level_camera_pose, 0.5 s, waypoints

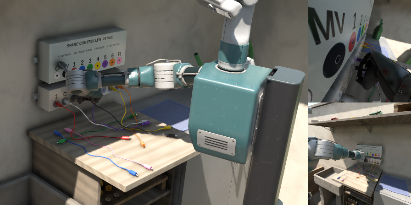R -200 765 1820, -23 86 46, 67 -20 71, 0, tips 16 37 105, 19 59 107, 6 46 63, -10 43 56, -22 42 51. Base. Camera 864, 3 38 92, 100 -9 0
R450691705477586546567480571000t500500500i500500500m500500500r500500500l500500500 B500500500

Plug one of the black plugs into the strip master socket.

R448691707476585546567480571000t505520487i504481487m500500499l501500501
